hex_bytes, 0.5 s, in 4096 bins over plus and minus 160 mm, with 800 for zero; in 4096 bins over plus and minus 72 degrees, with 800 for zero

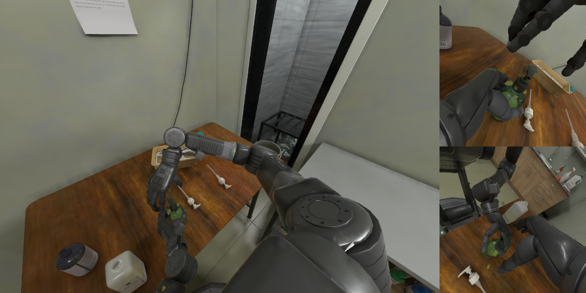R -173 483 301, 0 100 0, -42 0 -91, 96, tips 15 -12 123, 21 104 125, 4 103 125, -12 100 123, -30 102 104. L -173 599 308, 15 42 90, 99 0 -17, 47, tips 17 -13 124, 21 -73 125, 4 -77 125, -13 -78 121, -27 -88 110. Base. Head -42 38. Camera 674, 1 63 78, 100 -1 0

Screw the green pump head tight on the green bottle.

7F58098A08037FC7DD40B8008D380C7FC7458108037087FA80371D8067FE74284A800800800800800800A9C800800800800800800800800800800800800800800800800800800800800
